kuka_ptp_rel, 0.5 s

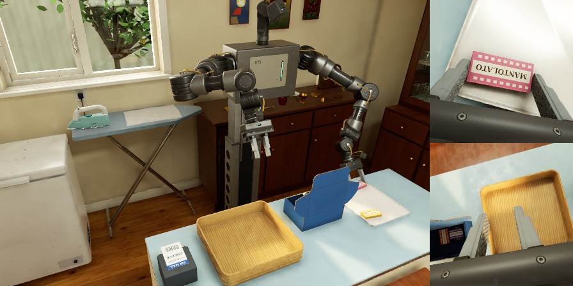R joints 92 45 -82 110 -83 -26 -28, 615 -292 1230, 56 0 -83, 0 -100 0, 34. L joints 54 49 -120 93 10 -46 -72, 493 372 843, 62 7 -78, 11 -99 0, 83. Torso joints 938. Base. Camera 1467 -809 1795, -83 32 -47, 37 93 -1

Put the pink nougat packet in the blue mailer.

R: PTP_REL {A1 -0.14, A2 0.08, A3 0.01, A4 -0.26, A5 0.24, A6 -0.02, A7 -0.38}
L: PTP_REL {A1 5.44, A2 1.35, A3 4.41, A4 10.95, A5 -11.34, A6 -7.55, A7 3.36}
L: GRIP(79.8)
